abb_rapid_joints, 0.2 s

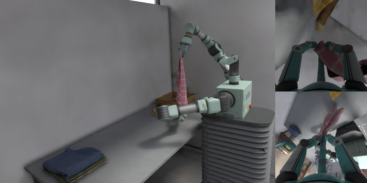R joints 148 10 -97 45 -98 141 -25, 438 -49 1365, 22 30 -93, -91 -28 -31, 0, tips 0 -5 147, 9 3 149, 2 5 144. L joints 84 39 -116 127 -36 -34 7, 454 -42 889, 42 -90 -14, 82 30 49, 27, tips 0 22 147, 18 -11 147, -18 -11 147. Torso joints 253. Base. Camera -325 1475 1492, 62 -75 -24, -78 -62 -8
T_ROB_R: MoveAbsJ [148.5,10.3,-96.7,44.7,-97.7,140.6,-24.5], vmax, fine, tool0;
T_ROB_R: g_MoveTo 0.0;
T_ROB_R: Set_thumb [0.0,-4.8,147.3];
T_ROB_R: Set_index [9.5,3.3,149.1];
T_ROB_R: Set_middle [2.5,5.1,143.7];
T_ROB_L: MoveAbsJ [84.0,39.2,-116.4,126.6,-35.6,-34.3,7.1], vmax, fine, tool0;
T_ROB_L: g_MoveTo 27.1;
T_ROB_L: Set_thumb [0.0,22.4,146.5];
T_ROB_L: Set_index [18.3,-10.5,147.0];
T_ROB_L: Set_middle [-18.4,-10.6,147.1];
Set_torso [253.2];
Set_base [0.0,0.0,0.0];

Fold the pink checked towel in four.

T_ROB_R: g_MoveTo 55.7;
T_ROB_R: Set_thumb [0.0,31.0,118.5];
T_ROB_R: Set_index [-33.9,-19.3,102.9];
T_ROB_R: Set_middle [32.7,-18.7,106.7];
T_ROB_L: g_MoveTo 17.1;
T_ROB_L: Set_thumb [0.0,17.4,146.5];
T_ROB_L: Set_index [13.3,-7.5,146.0];
T_ROB_L: Set_middle [-13.4,-7.6,146.1];
Set_base [0.0,0.1,0.0];
